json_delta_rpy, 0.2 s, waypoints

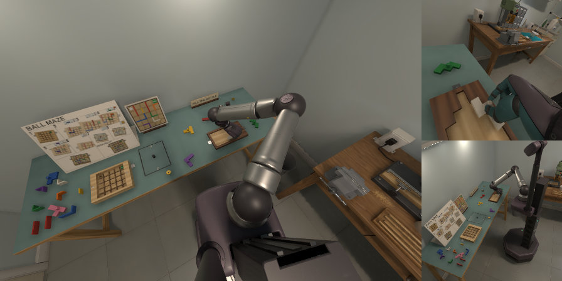R 496 -131 56, 24 -21 -95, -65 -76 1, 1, tips 15 35 124, 16 59 125, 6 44 65, -10 41 58, -21 41 52. Base. Camera 11 138 791, 53 -11 -84, -21 -98 0

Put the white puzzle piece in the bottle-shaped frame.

{"arm": {"position": {"x": 0.1, "y": 1.1, "z": -4.1}, "rotation": {"roll": 0.0, "pitch": 0.0, "yaw": 0.1}, "grip": 0.00, "thumb": {"thumb_x": 0.7, "thumb_y": 6.6, "thumb_z": -2.0}, "index": {"index_x": 0.8, "index_y": -5.9, "index_z": -2.4}, "middle": {"middle_x": -0.1, "middle_y": -0.1, "middle_z": -0.2}, "ring": {"ring_x": -0.2, "ring_y": 0.2, "ring_z": -0.3}, "little": {"little_x": 0.4, "little_y": 0.0, "little_z": 0.0}}}
